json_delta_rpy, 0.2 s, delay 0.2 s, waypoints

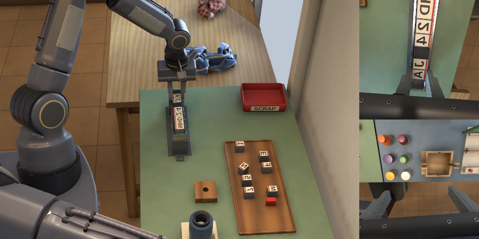R 346 -459 1128, 0 0 -100, 0 -100 0, 110. L 427 419 881, 0 0 -100, -100 7 0, 25. Base. Camera 271 -749 1912, 10 71 -69, 99 -14 0

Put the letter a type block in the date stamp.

{"right": {"position": {"x": 0.2, "y": -0.7, "z": -0.5}}, "left": {"position": {"x": -0.6, "y": 0.3, "z": 0.1}, "grip": 0.18}}
